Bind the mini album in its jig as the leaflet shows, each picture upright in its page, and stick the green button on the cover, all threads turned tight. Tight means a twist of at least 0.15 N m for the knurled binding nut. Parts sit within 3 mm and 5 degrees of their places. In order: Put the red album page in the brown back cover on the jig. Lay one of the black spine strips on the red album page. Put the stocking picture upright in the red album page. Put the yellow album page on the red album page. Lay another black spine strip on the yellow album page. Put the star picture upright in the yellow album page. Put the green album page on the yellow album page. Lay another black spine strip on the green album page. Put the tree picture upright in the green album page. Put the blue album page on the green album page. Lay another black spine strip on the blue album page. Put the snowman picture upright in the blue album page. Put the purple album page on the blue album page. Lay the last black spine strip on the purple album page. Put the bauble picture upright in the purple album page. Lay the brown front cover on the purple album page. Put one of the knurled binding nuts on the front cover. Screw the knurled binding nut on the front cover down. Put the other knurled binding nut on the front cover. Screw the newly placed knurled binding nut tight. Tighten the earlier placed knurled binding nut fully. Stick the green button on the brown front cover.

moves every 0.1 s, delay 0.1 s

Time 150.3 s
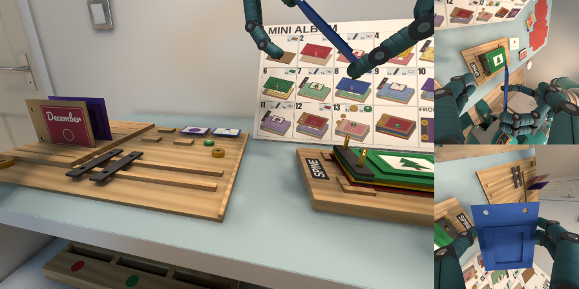C522 R531490314441571539440430538095t500444645i512556647m488556647e613470236 L531483333563567460557426464109t500564646i512437647m488437647e429460327 E530521

R507506500495509498500 L477495504505506502500
R509507500493511497500 L473501501507510503500
R511508500492513497500 L472508497509513504500
R511510499491514497500 L472513496510514504500
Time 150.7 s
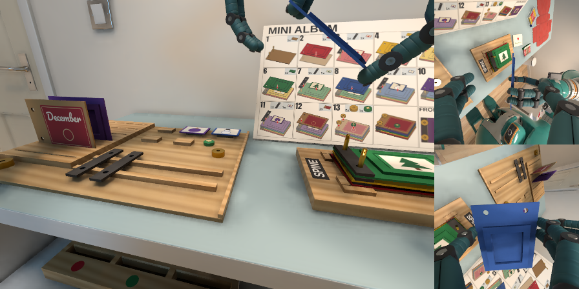C522 R535493314450577540444436553095t500444645i512556647m488556647e613466236 L520482334556572459554431452109t500564646i512437647m488437647e423458325 E530521

R511510499491515497500 L473514495510514504500
R512510500491515496500 L473514494510514504500
R512509500491514496500e497488503 L473514494510514504500
R512510500491514496500 L472514494510514505500
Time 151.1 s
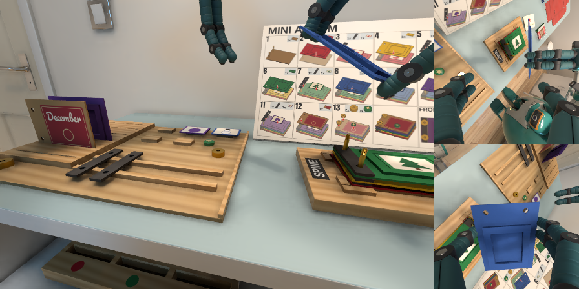C522 R541498313463584539456447572095t500444645i512556647m488556647e612462237 L508488332543581460545443432110t500564646i512437647m488437647e417458323 E530521

R512510500491515496500 L472514494510514505500
R512510500491515497500 L473515494510514504500e485494493
R512510500491514497500 L473515494510515504500
R512511500490514496500 L473514494511515504500
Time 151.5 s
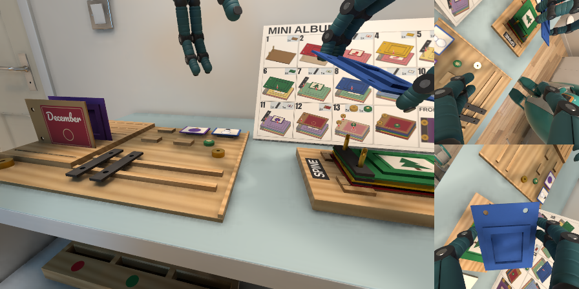C522 R546502313474590534469459586095t500444645i512556647m488556647e611460238 L497494330531588464534455417110t500564646i512437647m488437647e412456321 E530521

R512509501491515496500 L473513494510514504500
R512510500491515496500 L473514494510514505500
R512510500491514497500 L473514494510514505500
R512510500491514497500 L473514494510514504500
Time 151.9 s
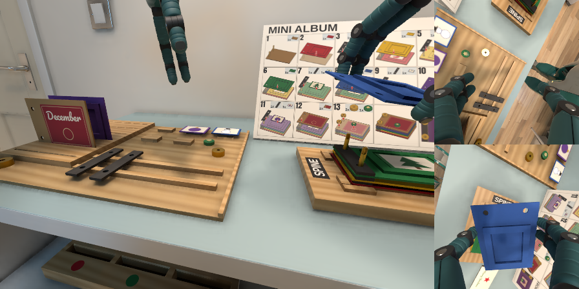C522 R551506313486596525487473595095t500444645i512556647m488556647e608459242 L485500327518595473516470406110t500564646i512437647m488437647e405455317 E530521

R512510500491514496500 L473514494510514504500
R511510501491514496500 L472515493510514504500
R511510501491514497500 L472515493510514504500
R510509500492512497500e492497507 L473518494510514504500
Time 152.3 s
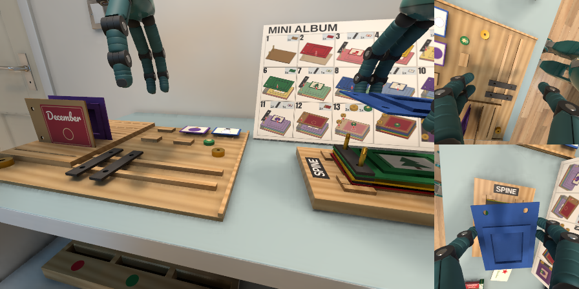C522 R557511313496599512510488599095t500444645i512556647m488556647e604459246 L471507324507599487493487401110t500564646i512437647m488437647e394451309 E530521

R509507500494510497500 L474522494510513504500
R506504501496507498500 L480525495508510504500
R503503500497504499500 L487527497505507503500
R502501500 L494522499
